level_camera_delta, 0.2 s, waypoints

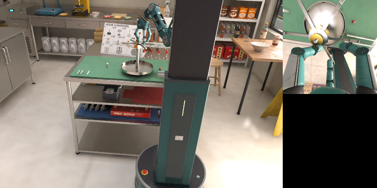R 29 480 1653, 0 100 0, 92 0 -39, 55, tips 0 -31 151, 33 19 152, -33 19 152. Base. Camera 1558, 2 49 87, 100 -4 0

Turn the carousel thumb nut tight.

R482500519499500499508t500487503i500500500m500500500 B500500500
